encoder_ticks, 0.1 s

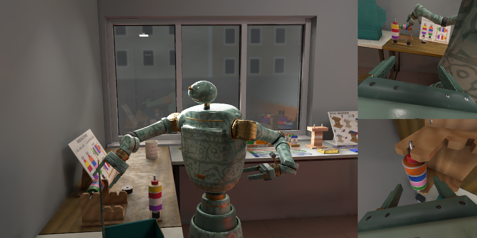R joints 82 29 -71 90 57 -90 25, 694 -157 975, 76 -6 -65, -56 46 -69, 81. L joints -66 5 51 137 164 -93 103, 148 285 943, 62 -77 -15, -78 -63 -4, 110. Torso joints 274. Base. Camera 1376 880 1419, -75 -64 -14, -65 76 -2
2980,2378,1239,3072,2695,1024,2327,81,1293,2108,2623,3602,3911,993,3217,110,274,0,0,2048

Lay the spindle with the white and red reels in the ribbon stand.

2984,2389,1214,3135,2676,1004,2285,81,1293,2108,2623,3602,3911,994,3217,110,274,0,0,2048
